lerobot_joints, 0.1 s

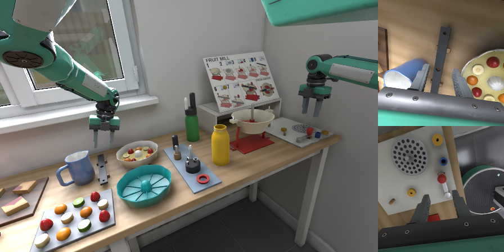R joints 1 27 -1 100 27 -100 92, 469 -403 137, -1 0 -100, -100 -6 1, 44. L joints 57 43 -88 56 -116 68 -145, 631 503 102, -6 30 -95, 20 -93 -30, 46. Torso joints 900. Base. Camera -125 306 440, 90 -22 -39, -27 -96 -8
{"right_j1.pos": 1.5, "right_j2.pos": 26.7, "right_j3.pos": -1.1, "right_j4.pos": 99.6, "right_j5.pos": 27.3, "right_j6.pos": -99.6, "right_j7.pos": 91.8, "right_grip.pos": 40, "left_j1.pos": 57.0, "left_j2.pos": 42.9, "left_j3.pos": -88.1, "left_j4.pos": 56.3, "left_j5.pos": -116.5, "left_j6.pos": 68.4, "left_j7.pos": -145.0, "left_grip.pos": 42, "t1.pos": 899.8, "forward.pos": 0.0, "left.pos": 0.0, "turn_left.pos": 0.0}

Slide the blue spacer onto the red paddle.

{"right_j1.pos": -0.7, "right_j2.pos": 28.8, "right_j3.pos": -0.2, "right_j4.pos": 94.4, "right_j5.pos": 29.0, "right_j6.pos": -93.0, "right_j7.pos": 84.9, "right_grip.pos": 40, "left_j1.pos": 57.0, "left_j2.pos": 42.8, "left_j3.pos": -88.0, "left_j4.pos": 56.3, "left_j5.pos": -116.5, "left_j6.pos": 68.4, "left_j7.pos": -145.1, "left_grip.pos": 42, "t1.pos": 899.8, "forward.pos": -0.1, "left.pos": 0.1, "turn_left.pos": 0.0}
